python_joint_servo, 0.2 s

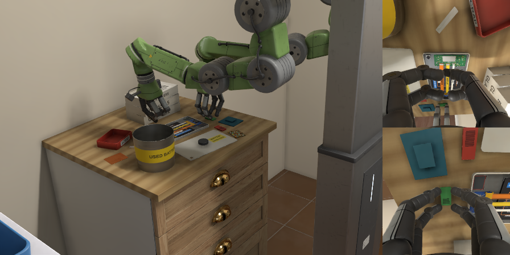R joints -23 -14 76 33 39 -117 -22, 478 -27 920, 0 0 -100, 11 99 0, 16, tips 19 -16 147, 18 16 147, -18 17 146, -18 -16 147. L joints 6 -9 74 39 57 -133 -143, 521 215 971, -2 -13 -99, 99 -14 0, 0, tips 0 0 147, 18 -11 108, -18 -11 108, -18 11 108. Torso joints 805. Base. Camera -632 1231 1628, 63 -65 -41, -74 -67 -6
right.servo_j([-0.404, -0.252, 1.333, 0.576, 0.684, -2.036, -0.379])
right.gripper.move(0.016)
right.move_thumb(0.019, -0.016, 0.147)
right.move_index(0.018, 0.016, 0.147)
right.move_middle(-0.018, 0.017, 0.146)
right.move_ring(-0.018, -0.016, 0.147)
left.servo_j([0.113, -0.157, 1.286, 0.676, 0.991, -2.321, -2.504])
left.gripper.move(0.000)
left.move_thumb(0.000, 0.000, 0.147)
left.move_index(0.018, -0.011, 0.108)
left.move_middle(-0.018, -0.011, 0.108)
left.move_ring(-0.018, 0.011, 0.108)
torso.move(0.805)
base.move(0.000, 0.000, 0.000)

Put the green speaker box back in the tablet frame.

right.servo_j([-0.405, -0.255, 1.320, 0.585, 0.669, -2.013, -0.390])
left.move_index(0.018, -0.012, 0.109)
left.move_middle(-0.018, -0.011, 0.109)
